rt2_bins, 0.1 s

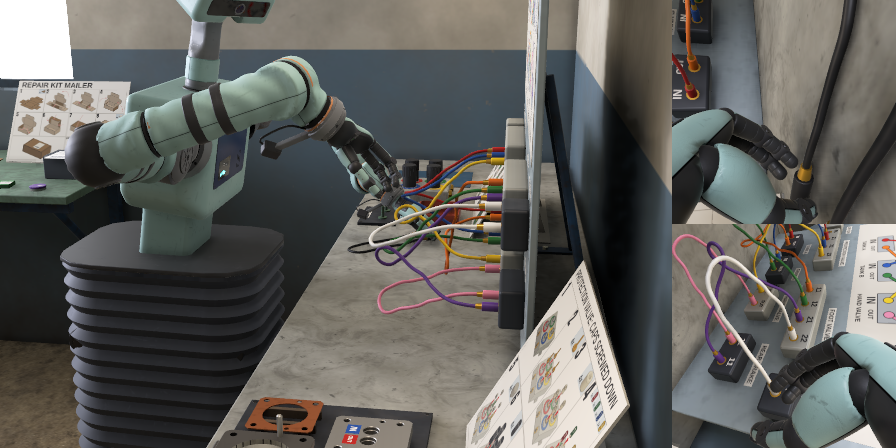R 488 -451 347, 58 -20 -79, 32 95 0, 27, tips 13 19 105, 18 59 105, 3 59 105. L 462 415 16, 55 33 -77, -63 76 -12, 28, tips 12 -19 104, 18 -59 106, 4 -59 106. Base. Camera 689 -1703 659, -20 94 -28, 98 21 -2

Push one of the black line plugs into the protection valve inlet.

0 128 128 128 128 128 128 168 128 128 128 128 128 128 128 128 128 128 128 126 128 128 128 168 128 128 128 128 128 128 128 128 128 128 128 128
